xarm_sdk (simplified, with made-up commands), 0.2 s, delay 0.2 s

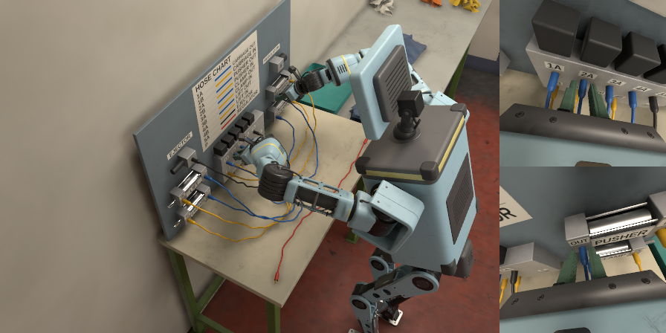R 692 -265 200, 76 1 -65, 0 -100 -1, 22. L 687 86 147, 76 -5 -64, 0 -100 8, 22. Base. Camera -133 1167 1489, 40 -56 -72, -85 -53 -6
right.set_servo_cartesian([691.7, -265.1, 200.1, -179.0, -49.7, -0.5])
right.set_gripper_position(171)
left.set_servo_cartesian([687.4, 86.3, 147.2, 172.8, -49.6, 5.4])
left.set_gripper_position(171)
base.move(0.0, 0.0, 0.0)

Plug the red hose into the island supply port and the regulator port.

right.set_servo_cartesian([679.7, -265.2, 210.8, -179.0, -49.7, -0.5])
left.set_servo_cartesian([672.2, 87.5, 161.7, 172.8, -49.6, 5.4])
base.move(0.2, 0.0, 0.0)
